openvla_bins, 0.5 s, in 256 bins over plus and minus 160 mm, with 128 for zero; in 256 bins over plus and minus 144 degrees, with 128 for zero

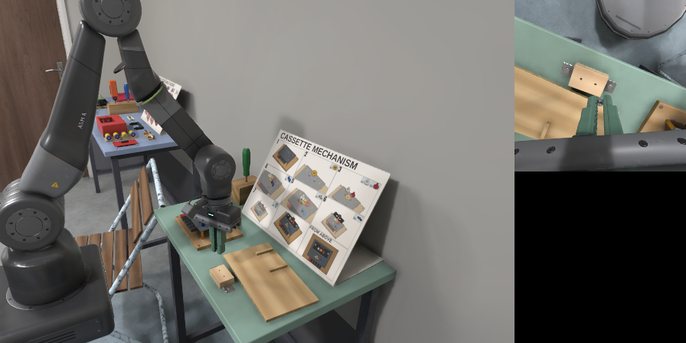R -98 191 877, -2 92 40, -85 -22 48, 8. Camera 607, 2 -92 -40

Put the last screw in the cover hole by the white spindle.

113 71 180 129 83 108 0
